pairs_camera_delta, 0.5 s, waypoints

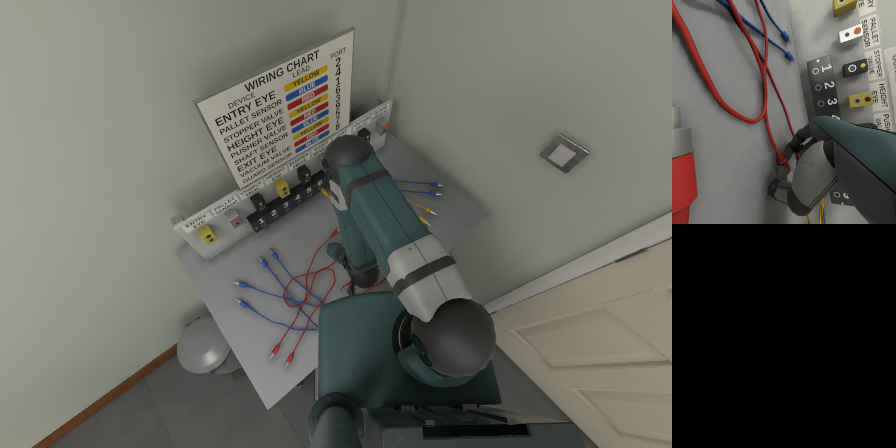R 24 95 1017, 23 -1 97, -85 -49 20, 3, tips 18 33 106, 19 59 108, 6 45 63. Camera 941, 0 -47 -88

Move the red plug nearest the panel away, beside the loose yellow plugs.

position x=+0 y=+0 z=+0 rotation rx=+0.0 ry=+0.1 rz=+0.0 grip=+13 thumb thumb_x=-1 thumb_y=-10 thumb_z=+1 index index_x=-1 index_y=+12 index_z=-1 middle middle_x=+0 middle_y=-1 middle_z=+3
